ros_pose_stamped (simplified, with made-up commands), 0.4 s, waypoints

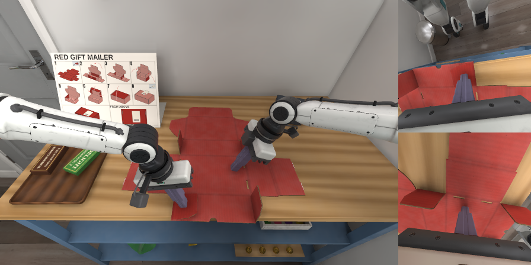R 503 -123 868, 2 34 -94, -100 1 -2, 0. L 380 48 869, 0 -24 -97, 5 97 -24, 0. Base. Head 0 44. Camera 150 0 1371, 72 0 -69, 0 -100 0
right_pose: {position: {x: 0.5034, y: -0.1235, z: 0.8680}, orientation: {x: -0.695, y: 0.698, z: 0.116, w: 0.127}}
right_gripper: {position: 0.0000}
left_pose: {position: {x: 0.3797, y: 0.0483, z: 0.8694}, orientation: {x: 0.024, y: 0.992, z: -0.123, w: 0.001}}
left_gripper: {position: 0.0000}
base: {forward: 0.0000, left: 0.0000, turn_left: 0.000}
head: {pan: 0.001, tilt: 0.768}

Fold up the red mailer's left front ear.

right_pose: {position: {x: 0.5002, y: -0.1221, z: 0.8582}, orientation: {x: -0.694, y: 0.698, z: 0.121, w: 0.124}}
left_pose: {position: {x: 0.3748, y: 0.0365, z: 0.8964}, orientation: {x: 0.075, y: 0.989, z: -0.128, w: 0.014}}
left_gripper: {position: 0.0351}
base: {forward: -0.0002, left: 0.0000, turn_left: 0.000}
